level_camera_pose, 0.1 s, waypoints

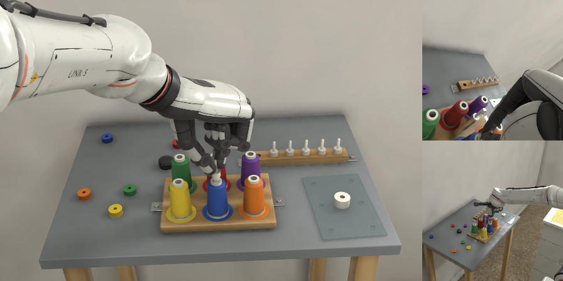R -17 502 689, 10 99 4, 79 -10 60, 0, tips 22 55 176, 24 76 178, 9 64 89, -14 62 79, -32 60 72. Camera 627, -3 55 83, 100 5 0
R496626422510599504579490560000t500500500i500500500m500500500r500500500l500500500

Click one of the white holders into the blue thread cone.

Rt502514495i502486495l501500500
